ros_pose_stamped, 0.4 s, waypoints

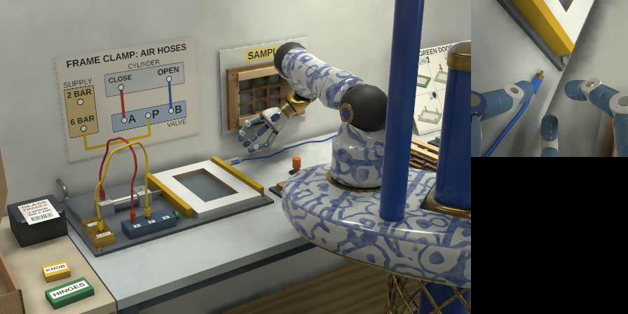R 541 -317 867, 55 59 -59, 84 -36 41, 35, tips 0 -25 146, 22 13 146, -22 13 147. Base. Camera -359 1292 1587, 47 -80 -38, -87 -50 -2
pose: {position: {x: 0.5412, y: -0.3166, z: 0.8665}, orientation: {x: -0.695, y: -0.560, z: -0.446, w: 0.065}}
gripper: {position: 0.0354}
thumb: {thumb_x: 0.0000, thumb_y: -0.0255, thumb_z: 0.1464}
index: {index_x: 0.0224, index_y: 0.0126, index_z: 0.1464}
middle: {middle_x: -0.0223, middle_y: 0.0132, middle_z: 0.1466}
base: {forward: 0.0000, left: 0.0000, turn_left: 0.000}

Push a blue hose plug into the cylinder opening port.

pose: {position: {x: 0.5503, y: -0.3161, z: 0.8392}, orientation: {x: -0.702, y: -0.544, z: -0.456, w: 0.063}}
gripper: {position: 0.0352}
thumb: {thumb_x: 0.0000, thumb_y: -0.0250, thumb_z: 0.1464}
index: {index_x: 0.0225, index_y: 0.0126, index_z: 0.1463}
middle: {middle_x: -0.0219, middle_y: 0.0127, middle_z: 0.1465}
